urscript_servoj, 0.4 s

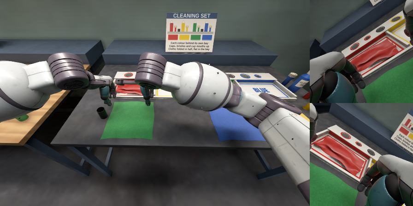R joints 99 28 -68 124 38 -106 79, 648 32 116, 2 1 -100, 100 -2 2, 34, tips 21 31 153, 30 85 155, 6 85 155. L joints 104 65 -71 131 51 -79 66, 649 224 113, 1 -1 -100, -100 1 -1, 34, tips 21 -31 153, 30 -85 154, 6 -86 155. Torso joints 351. Base. Head 0 46. Camera 241 0 502, 70 0 -72, 0 -100 0
servoj([1.7342, 0.4884, -1.1862, 2.1691, 0.6693, -1.8479, 1.3725]) # right
rq_move(182) # right
set_thumb([0.021, 0.031, 0.153]) # right
set_index([0.030, 0.085, 0.155]) # right
set_middle([0.006, 0.085, 0.155]) # right
servoj([1.8122, 1.1329, -1.2469, 2.2932, 0.8883, -1.3856, 1.1454]) # left
rq_move(182) # left
set_thumb([0.021, -0.031, 0.153]) # left
set_index([0.030, -0.085, 0.154]) # left
set_middle([0.006, -0.086, 0.155]) # left
set_torso([0.351])
set_base([0.000, 0.000, 0.0000])
set_head([-0.0008, 0.7987])

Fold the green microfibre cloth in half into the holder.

servoj([1.7430, 0.5139, -1.2689, 2.2485, 0.6738, -1.8528, 1.4702]) # right
rq_move(168) # right
set_thumb([0.022, 0.028, 0.153]) # right
set_index([0.030, 0.088, 0.154]) # right
set_middle([0.006, 0.089, 0.154]) # right
servoj([1.7691, 1.1699, -1.2694, 2.3738, 0.8434, -1.3843, 1.2007]) # left
rq_move(168) # left
set_thumb([0.021, -0.028, 0.153]) # left
set_index([0.030, -0.089, 0.154]) # left
set_middle([0.006, -0.089, 0.155]) # left
set_head([0.0009, 0.7986])
